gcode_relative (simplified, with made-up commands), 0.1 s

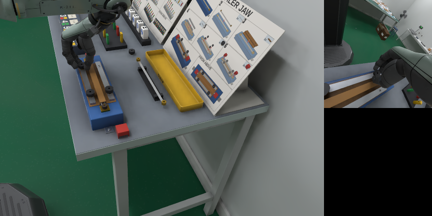R 552 33 877, 0 0 -100, -60 80 0, 17, tips 20 39 148, 31 74 149, 8 76 149, -13 52 68. Base. Camera 375 -690 1361, 42 61 -68, 86 -51 7

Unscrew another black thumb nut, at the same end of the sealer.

G91 G1 X0.0 Y0.0 Z0.0 A0.0 B0.0 C0.0 S20.7
M100 (thumb) -0.1 -1.6 0.0
M100 (index) 0.0 1.4 0.0
M100 (middle) 0.0 1.4 -0.1
